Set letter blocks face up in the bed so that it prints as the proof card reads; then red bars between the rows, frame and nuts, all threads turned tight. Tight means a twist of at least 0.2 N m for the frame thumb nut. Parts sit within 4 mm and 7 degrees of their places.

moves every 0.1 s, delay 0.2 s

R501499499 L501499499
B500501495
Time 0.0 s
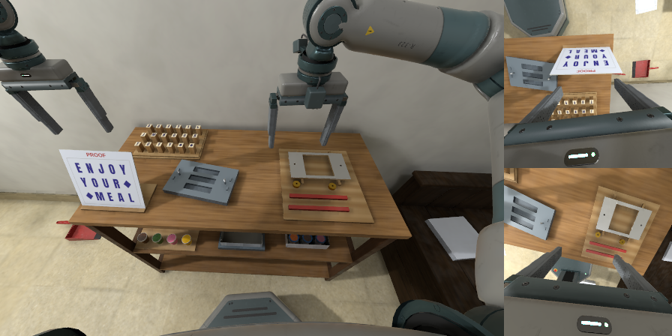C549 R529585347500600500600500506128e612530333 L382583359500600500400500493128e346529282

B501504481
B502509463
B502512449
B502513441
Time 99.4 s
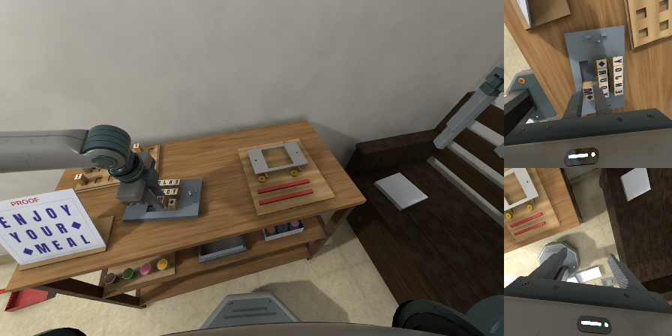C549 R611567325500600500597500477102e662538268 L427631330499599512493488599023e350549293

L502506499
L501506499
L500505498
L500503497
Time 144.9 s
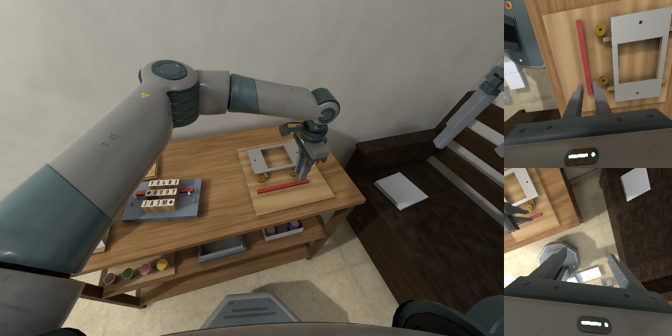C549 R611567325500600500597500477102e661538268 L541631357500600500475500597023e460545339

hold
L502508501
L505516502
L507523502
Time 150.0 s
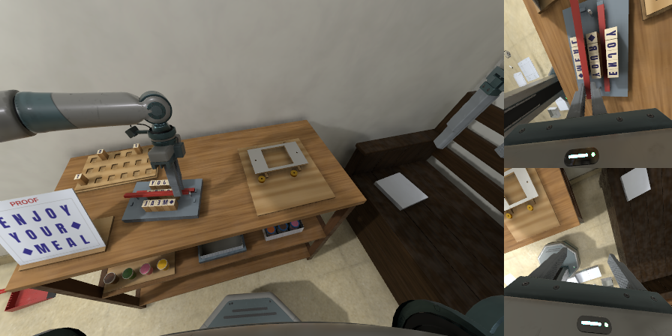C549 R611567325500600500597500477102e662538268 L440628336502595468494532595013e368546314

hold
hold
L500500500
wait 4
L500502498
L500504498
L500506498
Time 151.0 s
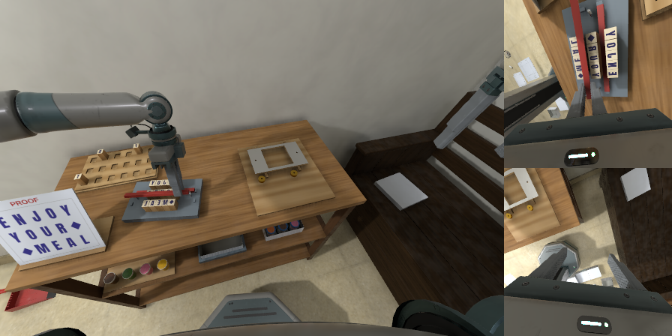C549 R611567325500600500597500477102e662538268 L441628337502595468494532595013e368546314

L500506499
L500506500
L499505500
L499503501
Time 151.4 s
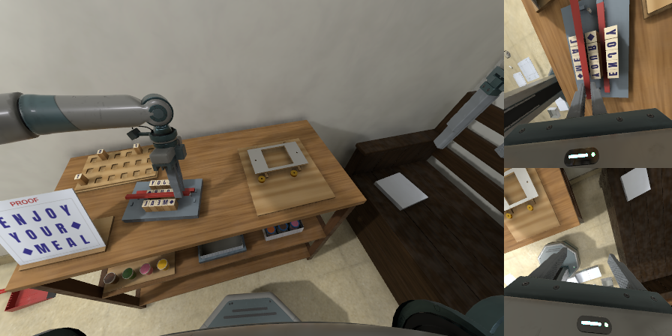C549 R611567325500600500597500477102e662538268 L441630336502595468494532595013e368547315

L499502501506500500500
L499502500512500501500
L499502500517500501500
L499502499518500501500
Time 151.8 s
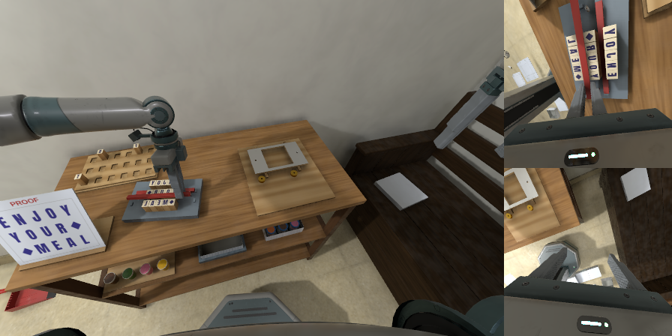C549 R611567325500600500597500477102e662538268 L441631337502596471494529595013e367547314

L499503499518500501500
L500504499517500501500
L500505498513500501500e493500494
L500505498e498500498
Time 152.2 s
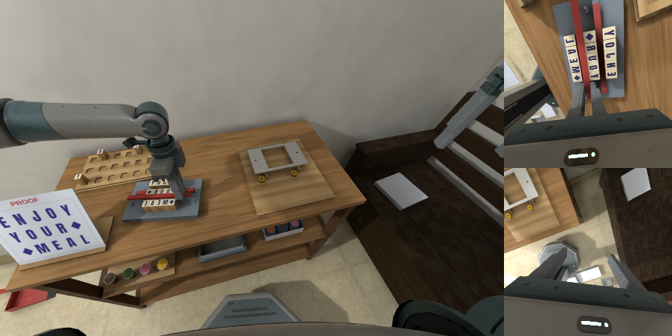C549 R611567325500600500597500477102e662538268 L441632337500600491493509599013e364547310

L499506498
L499507498501500501500
L499507498
L499507499
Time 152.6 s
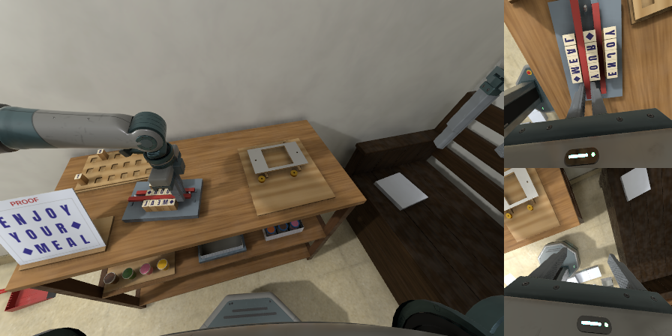C549 R611567325500600500597500477102e662538268 L441634337500600499493501600013e363547310

L499507499
L500507499
L501506499
L502505499
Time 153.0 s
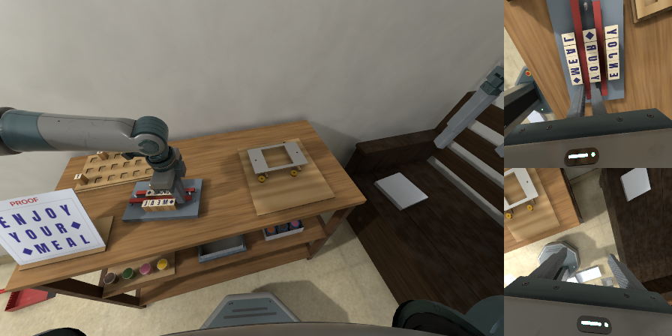C549 R611567325500600500597500477102e662538268 L441637337499600500493500600013e363548310

L501504499
L500504499501500499500
L499503499
hold
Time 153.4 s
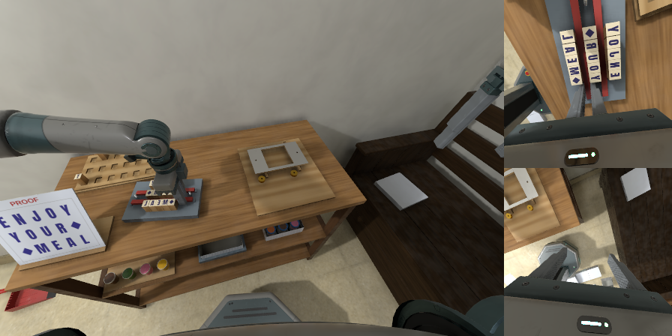C549 R611567325500600500597500477102e662538268 L441639337499600500493500600013e364549311

L499500499500500499500
hold
hold
hold
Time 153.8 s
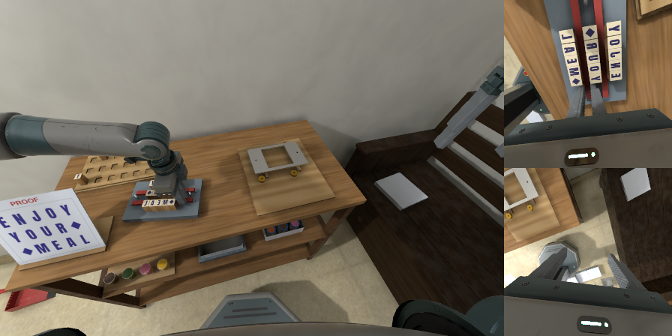C549 R611567325500600500597500477102e662538268 L441639337500600500493500600013e363550310

R494504505500498500494 L500500499500500500510
R488511513500497500484 L500497499500500500507
R479520524500495500500 L499486499
R473526533500494500490 L499472500
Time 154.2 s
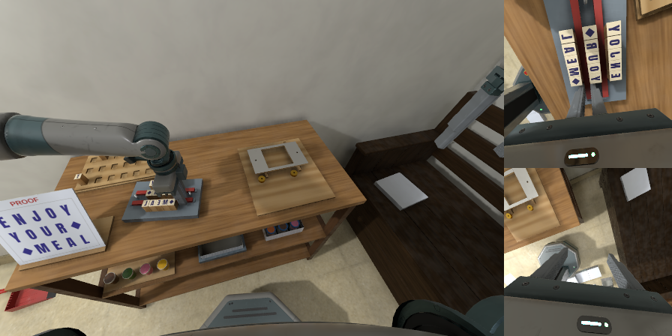C549 R611568326500600500597500478086e661537269 L441639337500600500493500600023e363550310

R468531539500492500500 L500464500
R466534541500491500490e483492542 L502463501500498500497
R464535543501491500500 L509470507500488500500
R464536544501491500489 L518479515500476500500e518486516
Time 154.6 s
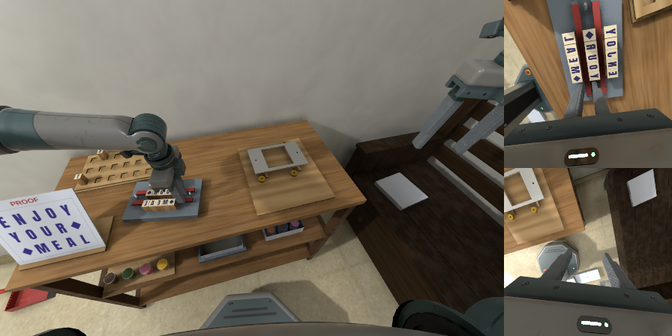C549 R602577337500600499599500485066e657535280 L441631337500600500493500600017e363545309

R464536545501491500500 L530488524500468500500e531492527
R464537545501491500490 L539494532500464500495e539496533
R464537545501491501500 L543498536500462500500e545498535
R464537544501491501490 L543500536500461499500
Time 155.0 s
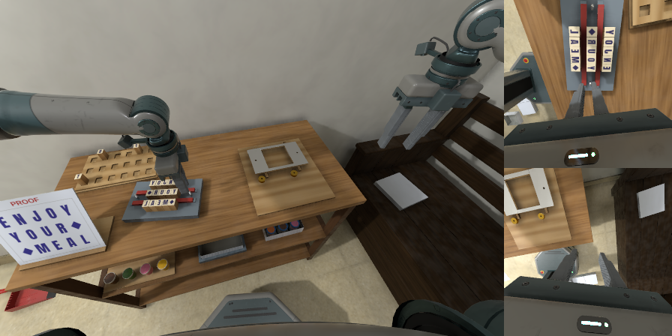C549 R591589351500600499600500495045e650534295 L448625342500600500468500595012e371541316

R464536544501492501500 L542500534500460499500
R463535545502491500489 L541500533501460499496
R463536545502491500500 L540501533501460500500
R463536545501491500490e460510543 L540501534501460500500
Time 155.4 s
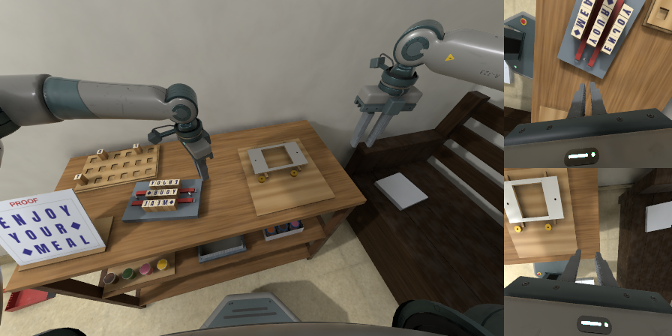C549 R579601365500600499600500505024e640537310 L462625354500600499430500572006e385541326

R464536545501491500500e458512542 L540501534501460500500e547502521
R464536545501491500494 L541501534501461499493e549501520
R465536544502492500500 L542501535501461499500
R466537541502493500494 L542503535501461499500
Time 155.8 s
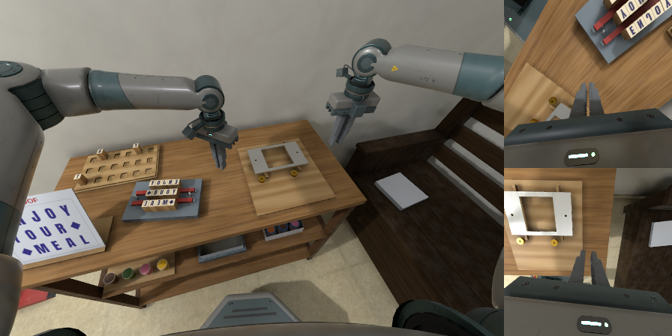C549 R568613380500600499599500515005e627541323 L475625365499600499406500534000e400542333

R472536534502494500500 L538508532501463500500
R479534526501495500500 L532512527501466500500
R487530516 L521519517501476500500
R493525507501498500500 L512522509
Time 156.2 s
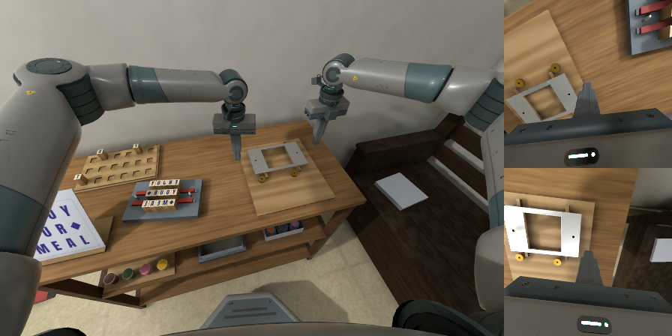C549 R558626393500600499597500523000e614547332 L488628377500600499400500491000e416545338

R496517502 L504518503
hold
hold
hold
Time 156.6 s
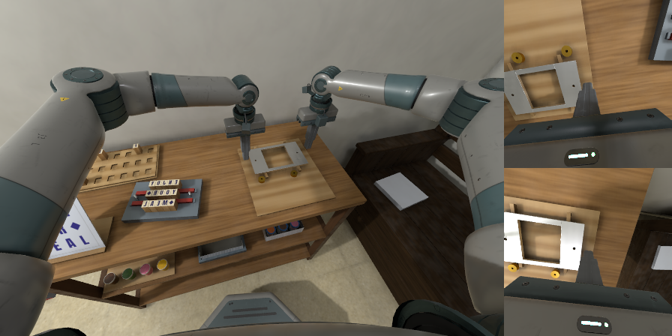C549 R555634396500600499597500525000e612551334 L493634380500600500403500475000e420549339

hold
R499508500 L501508500
R498517501 L502517501
R497523501 L502523501e508514501
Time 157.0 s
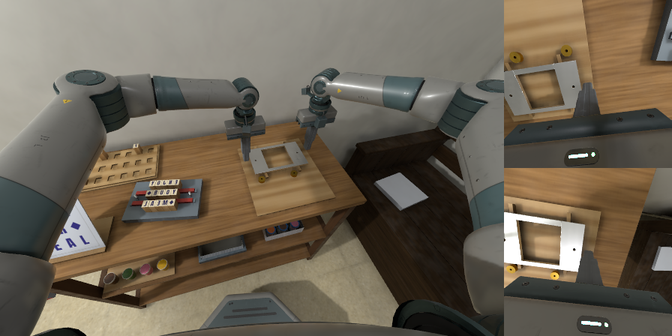C549 R555635396500600500597500525000e612552334 L493635380500600500403500475000e420549339

R497522500 L502522501500499500500
R496514498 L503515500
R495507497 L505507500
R492501497 L507501500
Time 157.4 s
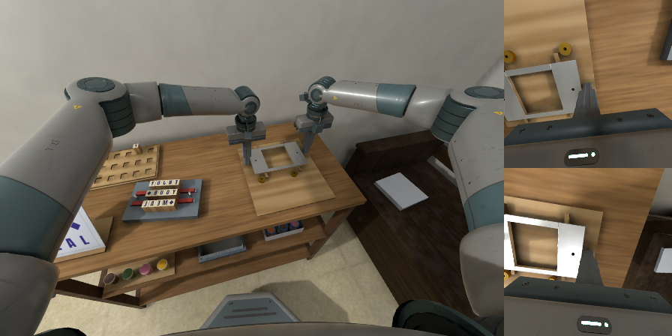C549 R554642396500600499597500525000e610555335 L494642381500600500403499475000e423553339

R491499497 L508499501
R492499497 L506499501
hold
hold
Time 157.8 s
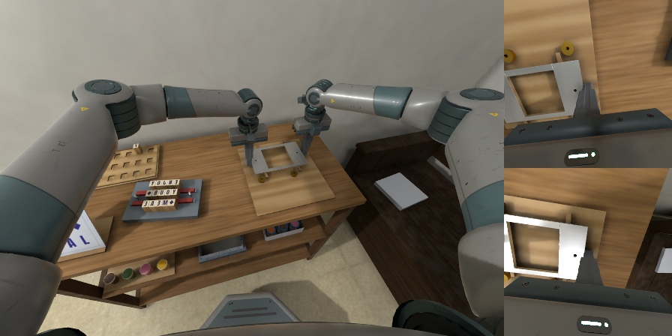C549 R553643396501600500597499525000e609556335 L495643381499600500403499474000e425554340

hold
R492489497 L505490500
R492479497 L505479500
R490466497 L503466498
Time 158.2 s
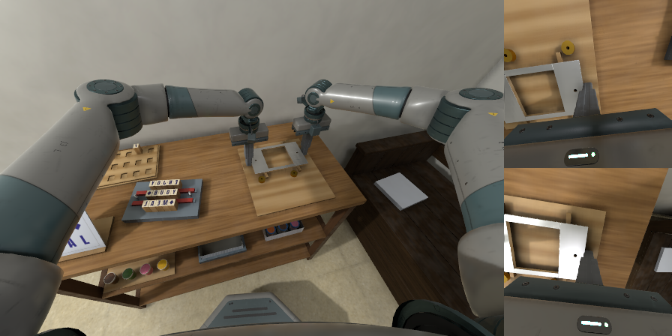C549 R553643396501600500597499525000e609556335 L495643381498600499403498474000e425554340

R486460494 L499459495
R475462487500500502500 L487461491501501497500e480477497
R462469480500501502500e487484507 L474469486501502497500
R448479473500502502500 L459479480500503497500
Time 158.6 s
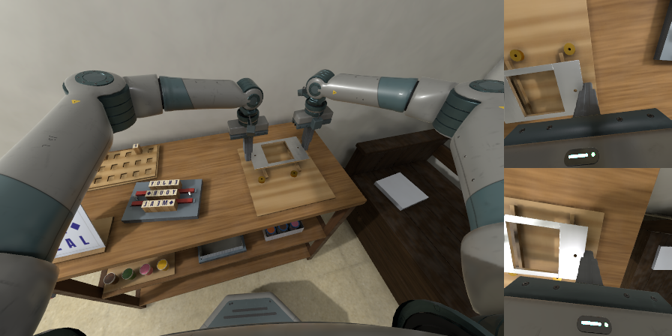C549 R551632395502600500597498524000e609550335 L493632380498600500403498474000e422547339

R437487468500502502500 L449487476500504498500
R432493465500502502500 L443493473500504498500
R430495463500503502500 L441495471500504498500
R430496463500503502500 L441496471500503498500
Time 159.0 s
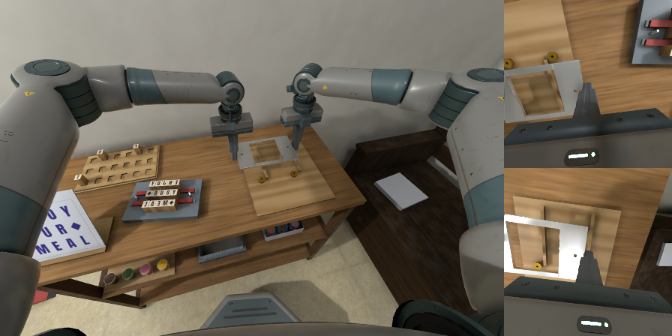C549 R535628386502600501598498522000e604547338 L477628374498600500403498478000e404543334

R430496462500503502500e457498516 L441496471500503498500e442497471
R430497462 L441496471499503498500
R430497462500503503500 L441496471499504498500
R429496463500503503500 L441496471499504498500
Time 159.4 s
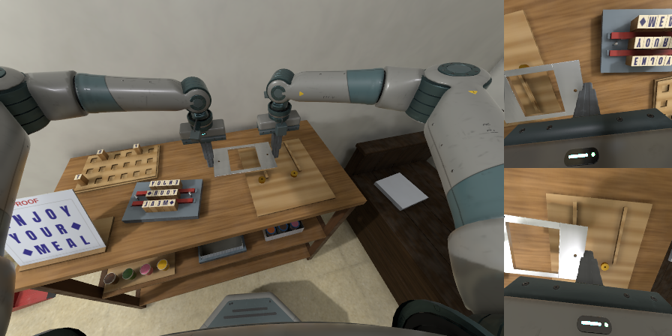C549 R515628375502600501598497518000e592546343 L457628365499600501402499481000e384542325

R429496463500503503500 L441496471500504499500
R430496463500503503500 L441496471500504499500e450500456
R430497463500503503500 L442497471e452500453
R431497463500503503500 L442497471500504498500e453501449
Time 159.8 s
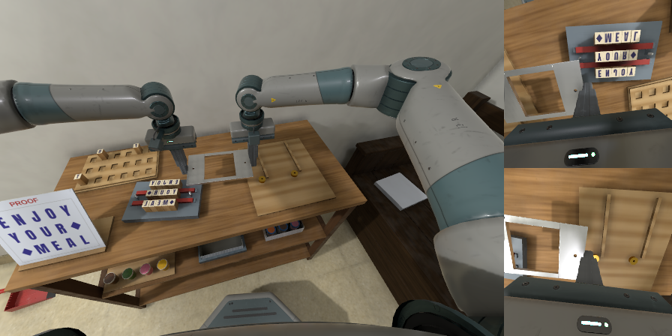C549 R495627364502600500599498514000e576546347 L436627356498600500401499485000e366542311

R431497463500503503500 L442497471e456503447
R431496462500503503500 L442497471500504498500
R432497463 L443497472499504499500
R436499465500502503500 L447499473499504499500
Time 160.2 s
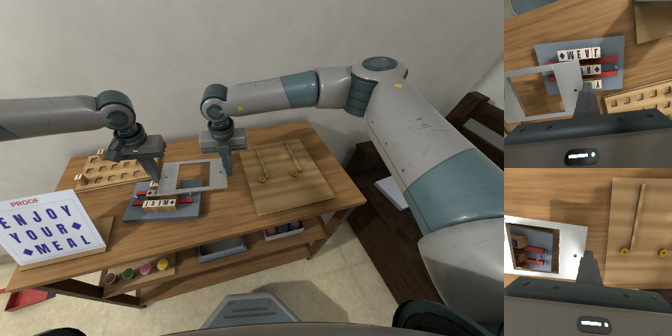C549 R474628353502600500599498510000e557547348 L415628347499600501401499489000e351543294

R442502469500502503500 L454502476
R456507476500502503500 L468507482500502499500
R470511484 L482511488
R482509491 L494509494
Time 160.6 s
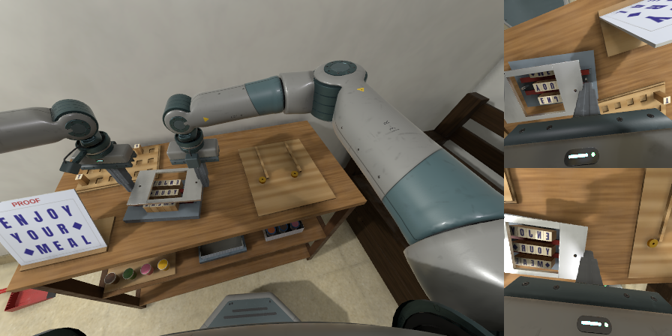C549 R458629344502600500600498508000e540549347 L398629339499600500400499492000e343546278

L502504497500501498500
L505500499
R494498497
hold
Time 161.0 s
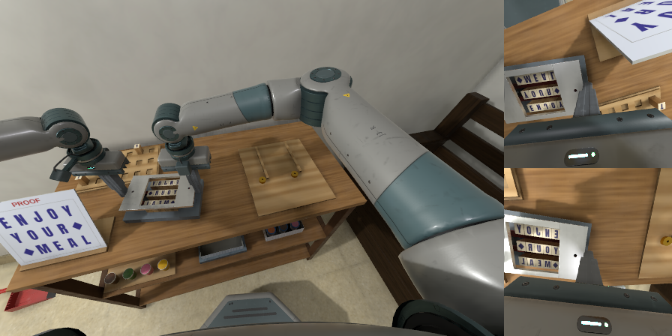C549 R454632342502600499600498507000e537551346 L395632338499600500400499492000e341547275

hold
hold
R495500497501501502500 L507499500
R495502497 L507502500500501499500
R495505497 L507504500
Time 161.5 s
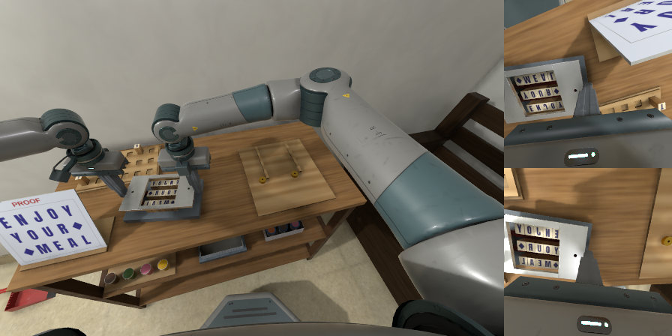C549 R454632342502600500600498507000e537551346 L395632338499600500400499492000e341547275

R495506498 L507506500
R495506498 L508507500500501498500
R495506498 L507507499
R495507498 L507507499
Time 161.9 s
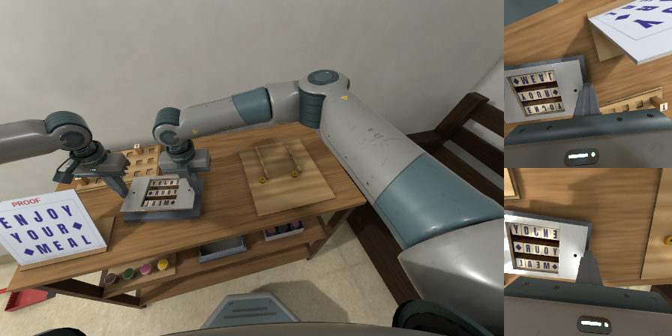C549 R454635342502600500600498506000e537552346 L395635338498600500400498493000e341548276

R495507498 L507507499
R495507498 L507508499
R495506498 L507507499
R495504498 L507504499
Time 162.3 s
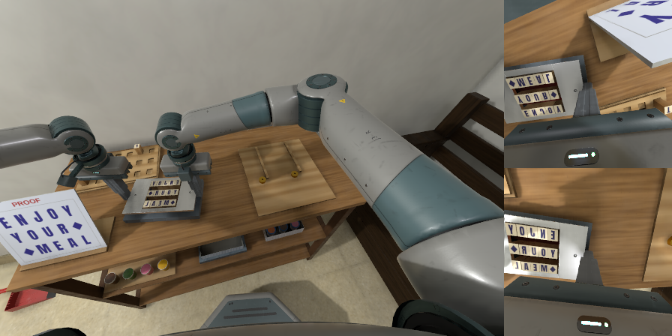C549 R454638342502600500600498506000e536554346 L395638338498600500400498493000e342549276

L507501499
hold
hold
hold
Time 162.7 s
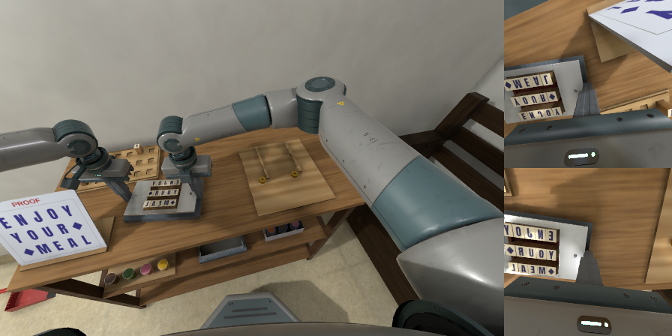C549 R454640342502600500600498506000e536555346 L395640338498600500400498493000e342550276

R495498499 L507498500
R495499499 L506499500
R498499499 L504500499500500498500
R501499499500499503500 L500500498
R504497499 L497498498
R507494500 L494494498
